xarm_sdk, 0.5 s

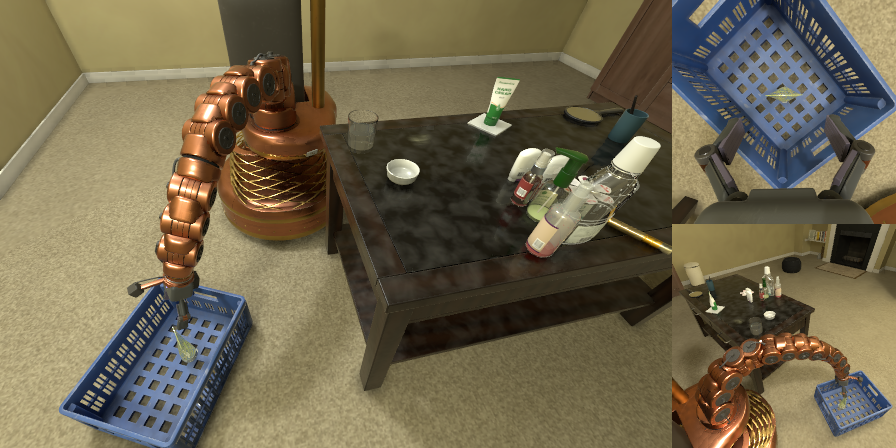R 679 -343 251, 15 -33 -93, -91 -41 0, 96. Camera 1175 -46 1034, -67 18 -72, 22 97 4
arm.set_servo_cartesian([679.4, -343.5, 250.9, -179.8, -21.1, -66.0])
arm.set_gripper_position(850)

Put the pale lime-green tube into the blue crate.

finish()
